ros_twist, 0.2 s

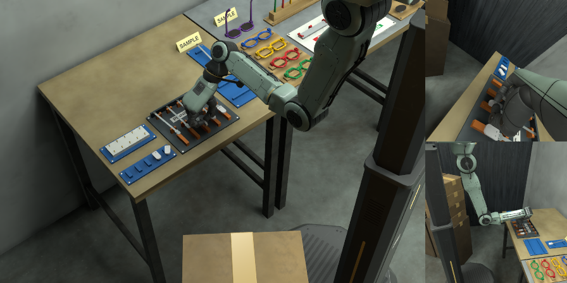R 525 31 27, -1 -2 -100, 29 96 -2, 0, tips 22 42 128, 25 63 130, 9 54 76, -13 51 67. Base. Camera -288 944 1324, 43 -50 -75, -80 -60 -5

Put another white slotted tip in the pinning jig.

twist: {linear: {x: -0.001, y: -0.016, z: -0.047}, angular: {x: 0.00, y: 0.00, z: 0.00}}
gripper: {position: 0.000}
thumb: {thumb_x: 0.000, thumb_y: 0.000, thumb_z: 0.000}
index: {index_x: 0.000, index_y: 0.000, index_z: 0.000}
middle: {middle_x: 0.000, middle_y: 0.000, middle_z: 0.000}
ring: {ring_x: 0.000, ring_y: 0.000, ring_z: 0.000}
cmd_vel: {linear: {x: 0.000, y: 0.000}, angular: {z: 0.00}}
